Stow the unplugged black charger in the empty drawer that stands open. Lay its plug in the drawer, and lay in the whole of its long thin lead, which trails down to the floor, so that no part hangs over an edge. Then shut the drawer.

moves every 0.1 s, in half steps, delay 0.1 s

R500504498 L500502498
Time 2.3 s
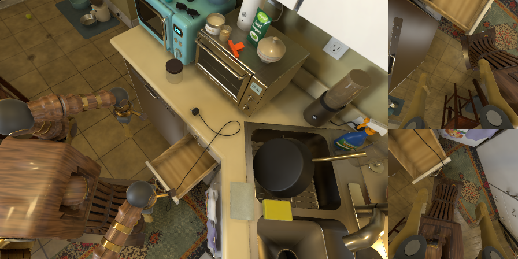C564 R473700276500600500494500400100e436651208 L441709361500600500493500400100e392618315

R500514498500498498500 L512500500500504500500
R498534498501496494497 L529496507498508498494
R498566498502494490500 L560492519499516496500
R496596499505490485497 L588488530497524493495
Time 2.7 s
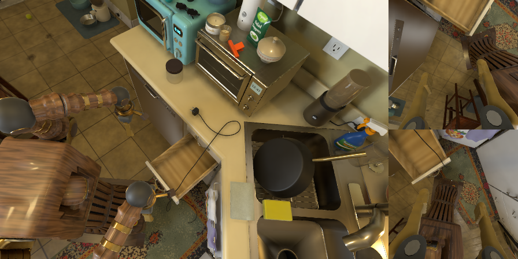C564 R473703276502600500495500400097e436652208 L443709362501600500491500400094e393617316

R496620501506486481500 L610484541498530491500
R494636501506484477500 L624482547496534489496e577504602
R491644502507484475500 L631480551496536489500
R489646502507484475495 L633480551496538489495
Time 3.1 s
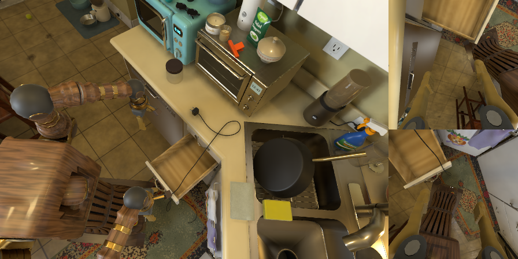C564 R472721276512599503502502400094e438657203 L460706368505600497475499403085e401617327

R489646502507482475500 L635478551496538487500
R489646502507482475497 L635480551496538487496
R489648502507482475500 L635478551494538487500
R489648502507482475500e528572523 L635480551496538487496e584562605
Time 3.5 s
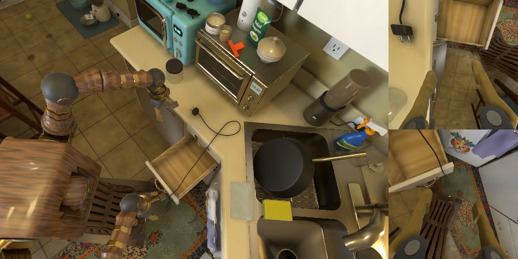C564 R471744277526596507511504401086e440665201 L481702376509599493455498411076e414620341

R489646504506482477500e528584525 L633480551496538487500e587574601
R489646504509484475495e526596525 L627480550496536487500e588588595
R489646502509484475500e522606526 L610482543496532489500e577590587
R489646502507484475500e518616526 L587488534498524491500
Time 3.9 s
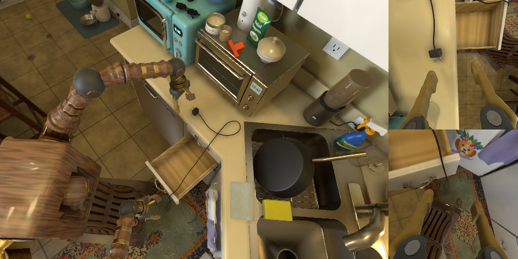C564 R469766278538592513521505402081e444677203 L502699384513599488438499422072e427630354

R489646504507482475500e509626526 L559492521497516493500
R489646504507482473495e500632520 L533496510499510496497
R489646502507482473500e490638521
R489646502507484473497 L505500497500502498500
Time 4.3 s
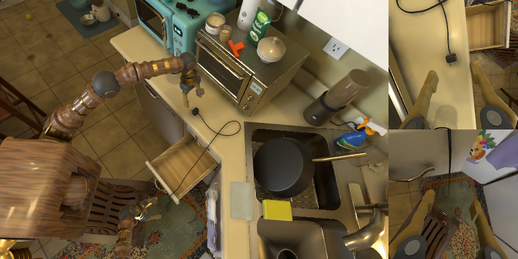C564 R468789279548586520531505405076e446696205 L511697388514598486431499428069e435640362

R489648502507484473500
R491646502507484473500
R491644502505484474500e454630528
R492638501505484474497
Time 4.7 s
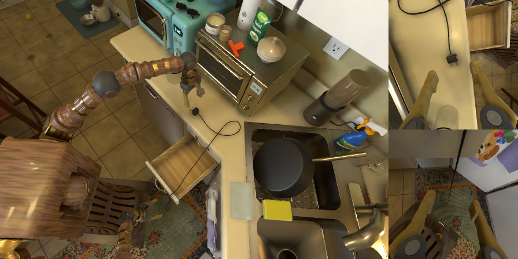C564 R466812280557577528540504408073e442717207 L511697388515598486431500428069e435641362

R492622501504486478500
R492598499503490482500
R496566497503492486500
hold
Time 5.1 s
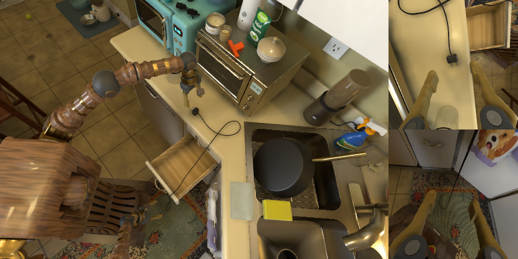C564 R464830280563570534546501411070e434735210 L511697388515598486431500428069e435640362

R500518498501498496500
R502508498
hold
hold
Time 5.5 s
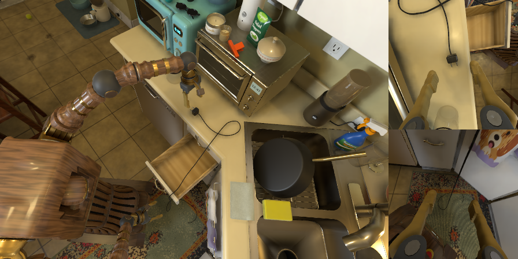C564 R464833280564568535548500412070e431739211 L511697388515598486431500428069e435640362

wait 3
R503504496 L501504496
hold
R503504496
hold
L499504496
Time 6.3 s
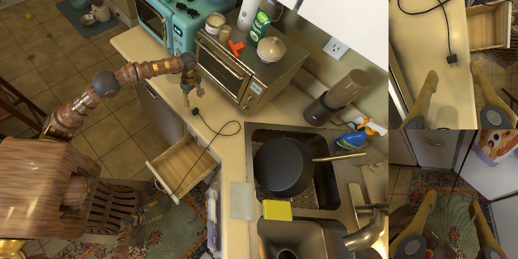C564 R465833280564568535548500412070e431739211 L511697388515598486431500428069e435640362

hold
hold
R513512504500500500497 L505522495500498500500
R526522511500500500490 L511542494500498500495
R545538522 L518568493500496500500
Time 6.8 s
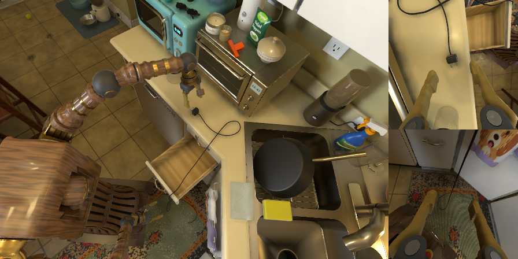C564 R465833280564568535548500412070e431739211 L511698388515598486431500428069e435640362

R558548529502502500484 L520582493
R559550531 L518582493
R556548529500502500480 L514576492500498500500
R548542525 L510566492
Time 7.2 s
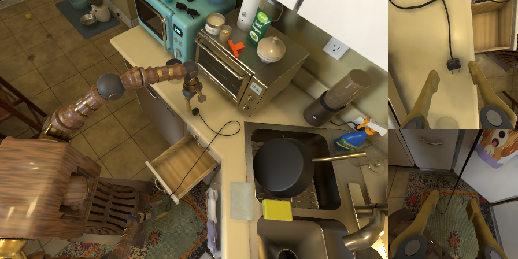C564 R473840284565568535547500412054e429743219 L514709387515598486432500427064e438644362

R543538522500500500493 L508556491
R535536519 L505538493
R530532516
R521524510
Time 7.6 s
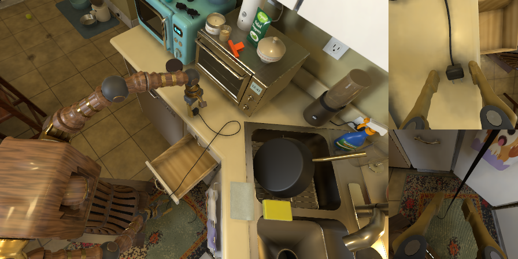C564 R480846288565568535547500412040e425748229 L516718386515598486432500426064e440647362

hold
hold
hold
hold
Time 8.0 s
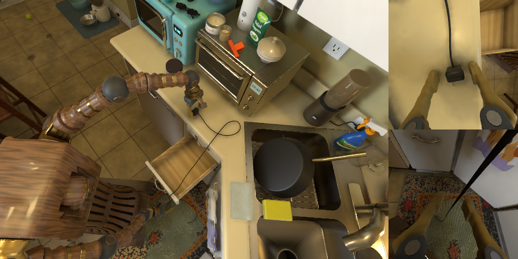C564 R483848289565568535547500412040e422750234 L516719386515598486432500426064e440648362

R500502498500500500460 L500502498500500500460
L500502498500500500460
L500502498500500500460
L499502496500500500460
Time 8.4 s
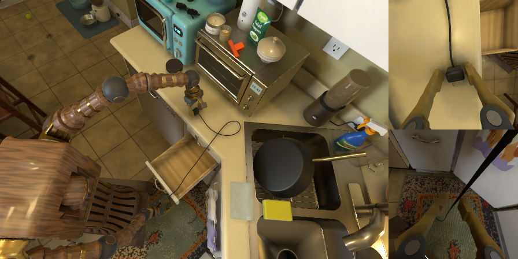C564 R483848289565568534547500412013e422750234 L516719386515598486432500426036e441648362

L499502496500500500490
L499502496500500500490
L500502498500500500490
hold
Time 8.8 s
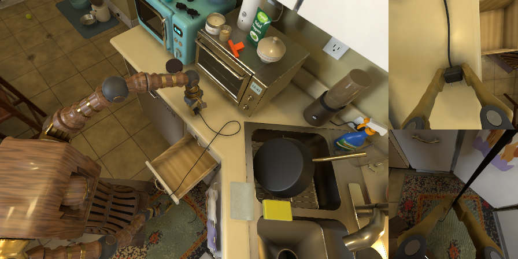C564 R483848289565568534547500412002e422750234 L516719386515598486432500426033e440647362

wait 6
R498504498
hold
hold
hold
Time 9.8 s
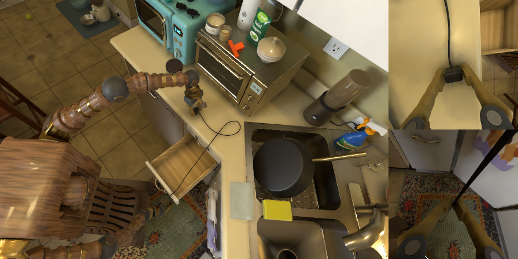C564 R483848289565568534547500412002e422750234 L516719386515598486432500426033e440648362

R499484496503500496500
R499458494506502491500e526480460
R498422487510502481500
R497392485513502474500 L499498496
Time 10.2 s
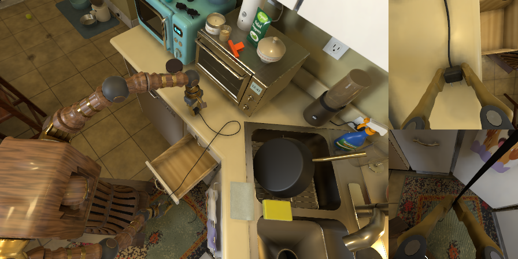C564 R482845289567566535547500412002e424749231 L516719386515598486432500426033e440648362

R493366480514500468500 L495484493
R490354478512500466500e540442414 L490464486
R484348475507496463500e535440421 L478446463
R480348474499492461500e531438430 L465442437
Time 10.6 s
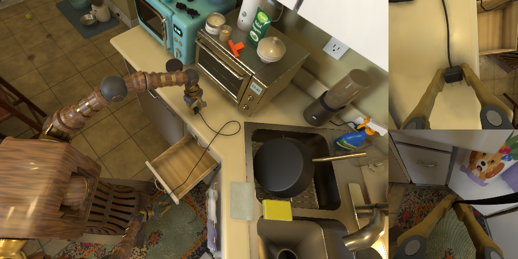C564 R481825286576552538546498411002e431741217 L515716385515598486432500426033e440646362

R476348473493490460500e529436442 L454462406
R474350473489490459500e525434450 L448488383
R478348476488492457500e524434458 L449514371
R482348478488492457500e523434466 L451532367
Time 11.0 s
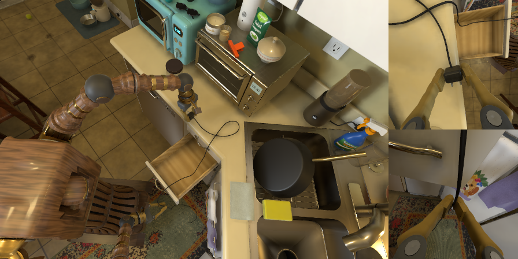C564 R477801282583537541549485414002e435731205 L508710371516598486433500426033e433636353

R487346483488492457500e523432474 L458552372
R492346488486494457500e524430482 L467572382
R497346493486494457500e524428490 L482596397
R501346496484496456500e523426496 L496614414
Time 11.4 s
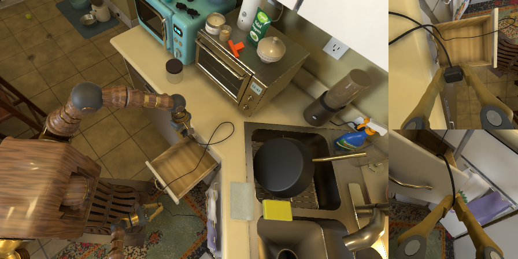C564 R475776280588521542547467418002e438720198 L502718352515598486433500426033e428631341

R506346501484496456500e524422504 L507628430
R511344506484496456500e521422510 L515634442
R516346511482498456500 L518638448
R521346516480500456500 L521640453e563582499
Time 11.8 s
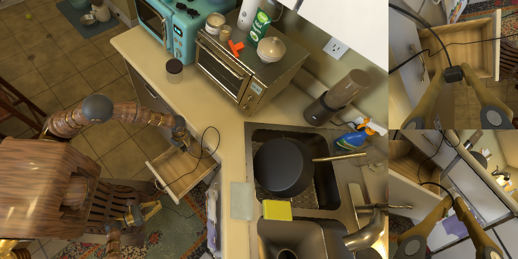C564 R476752280590505543540450423002e441707196 L502738341515598486432500426033e434637335

R525348519478500455500 L520642459e562590503
R527350521478502455500 L516644466500500498500e560596507
R528350523477502457500 L511646476
R528350523479502458500 L507646483
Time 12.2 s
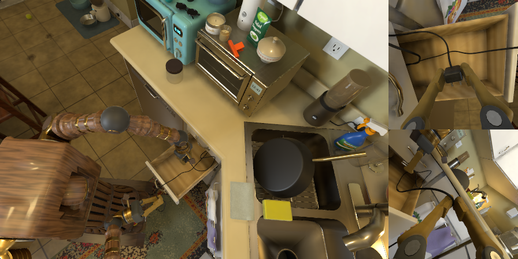C564 R480728284589489544526433430002e444693198 L505760335515598486432499426033e444651333

R528350523479504460500e499402530 L505638493
R529352522481508460500e495406530 L503626496
R527352521481510460500e492410535 L502602500
R527350521481510460500e486406532 L502582500
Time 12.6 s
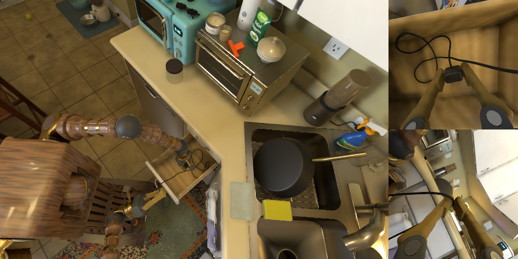C564 R484704288586474544508422438002e443678200 L506781333515598486432500426033e451666334

R526350523481510460500e482408533 L502566500
R527350521481510462500e477412534 L500560498
R527350521482510466500e472410531 L500554498
R527352521481510472500e464408528 L500548498
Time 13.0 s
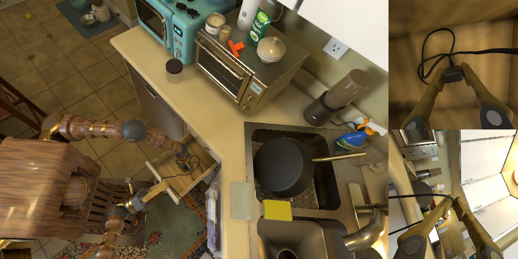C564 R489680292582461542487416447002e440663203 L506791333515598486432500426033e454676335

R525352521480510478500e458408527 L500534500
R525354521479510484500e453410526 L500520500500500500516
R525352521478510486500e450412527
R525354521478510488500e448418531 L500502498
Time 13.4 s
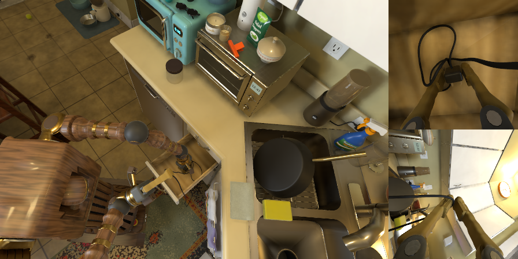C564 R493657295579456543474413458002e433649204 L506796333515598486432500426040e455681336

R523352520479510490500e447424535 L500486500
R519352518483508491500e446430537 L498464500
R514350515e450436538 L495430503
R508350514e454444538 L493404505
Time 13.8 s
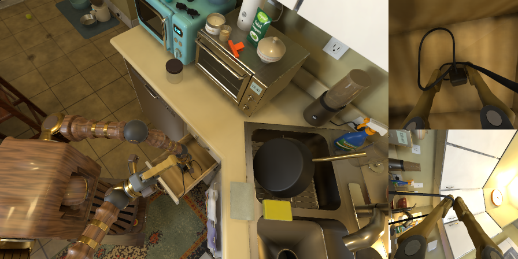C564 R496633299579456543467411469002e425638206 L506793334515598486432500426049e454679336

R504350513498498498500e456450539 L491382506
R502350513e459456545 L488372508
R500350512500496498500e460458550 L479372516502500500500
R498350512e463462558 L468380531505500497500
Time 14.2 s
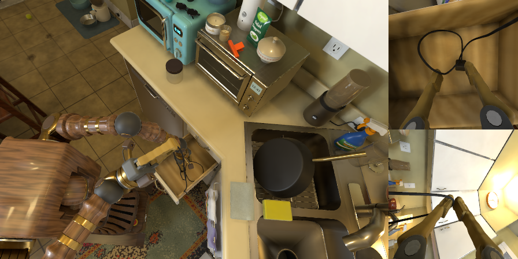C564 R497609302578455544466411471002e417629209 L504775335516598486432500426049e451664336

R498350512502496498500 L451408554516502493500
R500352512 L437438576525502486500
R500350510 L424468592532502483500
R502354511502498498500 L419488599534502480500
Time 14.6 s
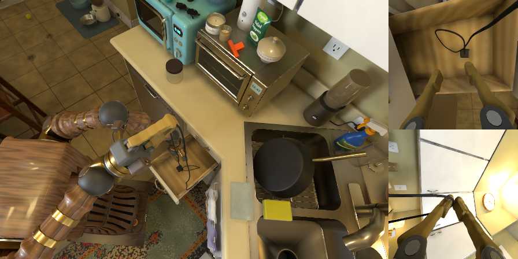C564 R497586305577455545465411470001e411624216 L497761344521598494432510427049e443648337

R501370518502496498500 L421498595534502482500
R504392525502496500500 L430502585529502485500
R501420541502494498500 L440504572527502487500
R498466569500490498500 L450504560522502490500
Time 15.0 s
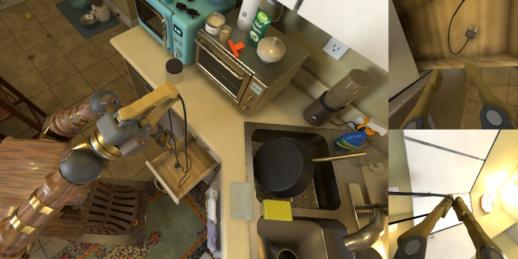C564 R498565308576455546466411469001e406620230 L485760359531595510434529431049e438640342

R496508587500486498500e527542607 L461504546516502493500
R501536582500488498500 L477502526511500496500
R508542556502490498500
R507532528
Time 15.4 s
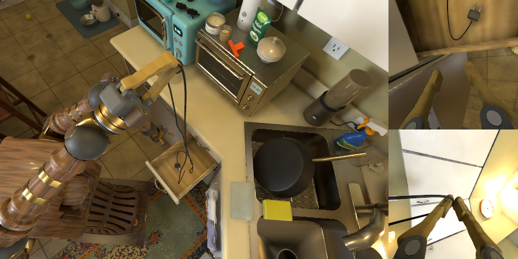C564 R498564321573454551468411467001e408624244 L479760366535592517434537434049e436638347

hold
L500502498500500500500
hold
hold
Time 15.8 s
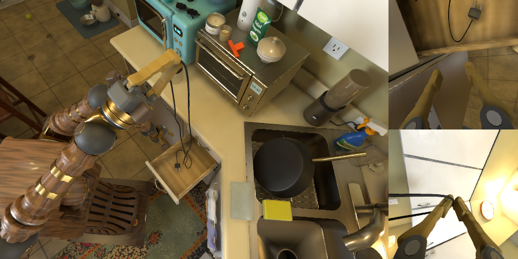C564 R499566324571453552468412466001e411627246 L479760367535592518435538434049e436638346

hold
R499510492500500502500
hold
L502500498
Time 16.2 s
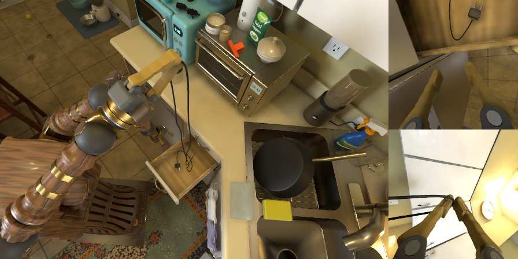C564 R499566324572454552468412466001e411627246 L479760367535592518435538434049e436638346

hold
hold
L502502498
hold
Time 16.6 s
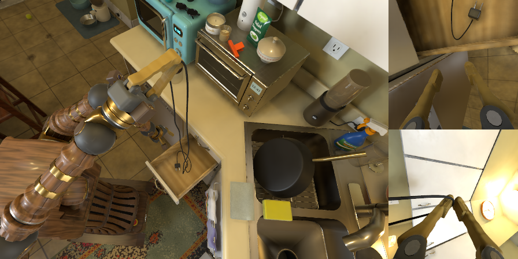C564 R499566324572454552468412466001e411627247 L479760367535592518435538434049e436638346

hold
hold
hold
hold
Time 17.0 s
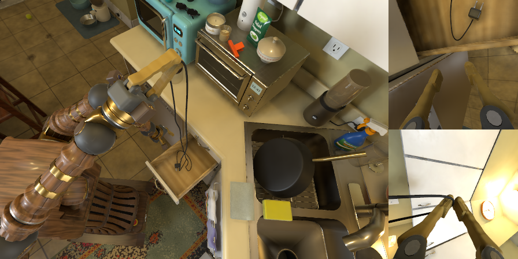C564 R499566324572454552468412466001e411627247 L479760367535592518435538434049e436638346

hold
hold
hold
hold
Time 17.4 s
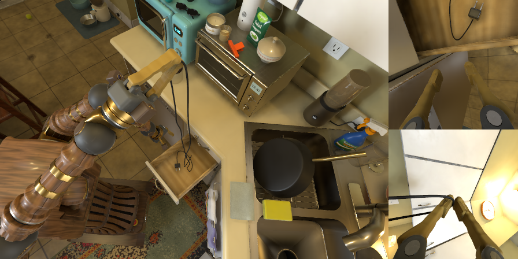C564 R499566324572454552468412466001e411627247 L479760367535592518435538434049e436638346

hold
hold
hold
hold
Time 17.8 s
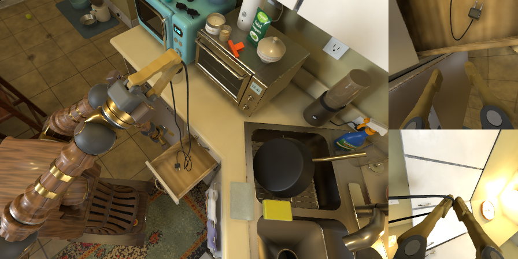C564 R499566324572454552468412466001e411627247 L479760367535592518435538434049e436638346

hold
hold
hold
hold
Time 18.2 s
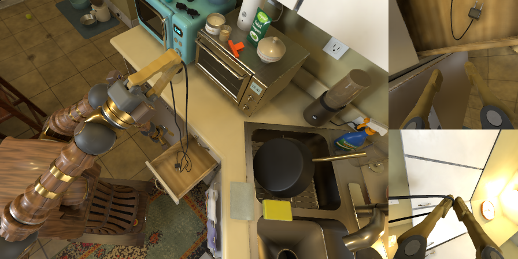C564 R499566324572454552468412466001e411627247 L479760367535592518435538434049e436638346

hold
hold
hold
hold
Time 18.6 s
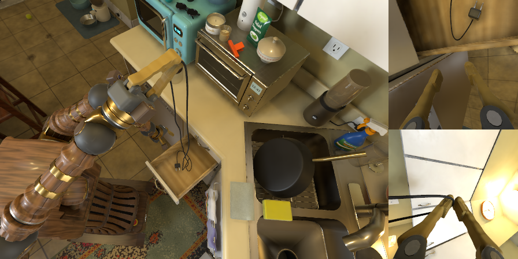C564 R499566324572454552468412466001e411627247 L479760367535592518435538434049e436638346

hold
hold
hold
hold
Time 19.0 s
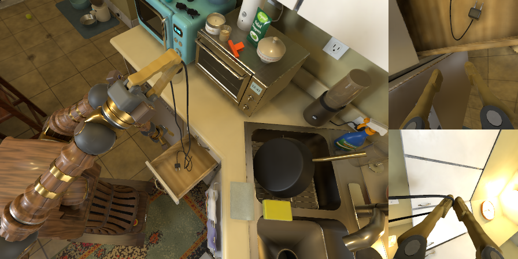C564 R499566324572454552468412466001e411627247 L479760367535592518435538434049e436638346

hold
hold
hold
hold
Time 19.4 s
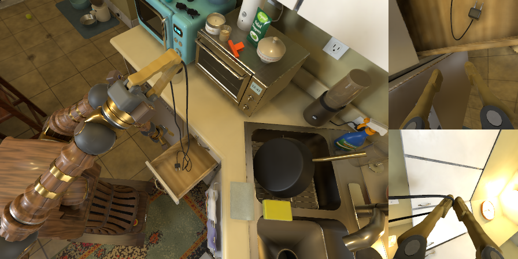C564 R499566324572454552468412466001e411627247 L479760367535592518435538434049e436638346

hold
hold
hold
hold
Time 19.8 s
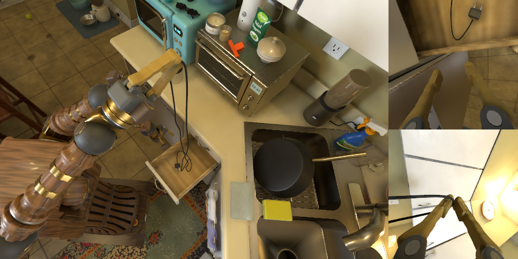C564 R499566324572454552468412466001e411627247 L479760367535592518435538434049e436638346

hold
hold
hold
hold
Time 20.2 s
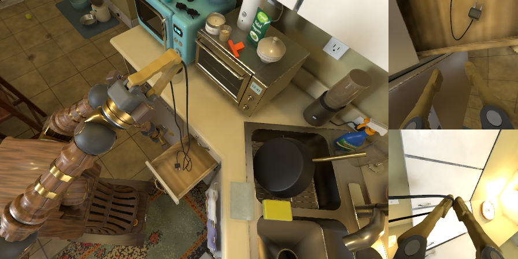C564 R499566324572454552468412466001e411627247 L479760367535592518435538434049e436638346

hold
hold
hold
Re491504529
Re486504534
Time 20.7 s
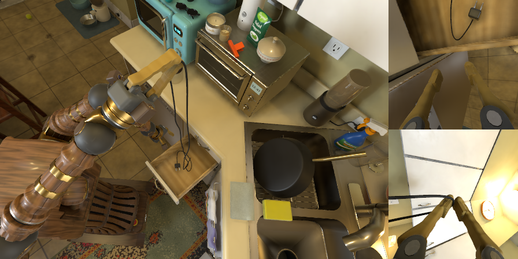C564 R499566324572454552468412466001e411627247 L479760367535592518435538434049e436638346

Re483502538
Re483504540
R500510490e482506541
Re484508542
